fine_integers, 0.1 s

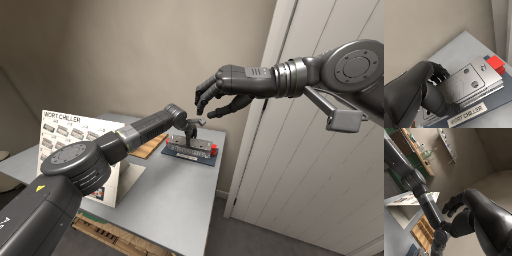R 480 -31 359, 39 55 -74, -9 82 56, 14, tips 15 32 124, 24 61 126, 6 61 125, -10 40 66, -21 39 60. L 736 10 77, -1 -6 -100, -94 33 -1, 65, tips 15 -8 124, 21 -88 126, 4 -88 125, -13 -88 122, -27 -85 109. Base. Head 1 18. Camera 207 0 480, 85 1 -52, 1 -100 0
48028,-3118,35933,437,26080,8266,1384,1533,3236,12439,2419,6094,12579,622,6146,12501,-991,4048,6590,-2098,3877,5978,73565,973,7673,17917,-25262,607,6503,1540,-761,12436,2121,-8761,12571,387,-8766,12506,-1264,-8772,12174,-2744,-8474,10924,0,0,0,107,3195

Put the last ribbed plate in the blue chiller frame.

48015,-3132,35878,438,26093,8250,1381,1532,3247,12438,2416,6088,12579,620,6154,12498,-1000,4067,6608,-2069,3877,5976,73497,887,6342,17961,-25332,589,5014,1437,-2665,12337,2104,-7805,12569,398,-8117,12425,-1234,-8541,12172,-2746,-8475,10923,1,24,0,113,3196
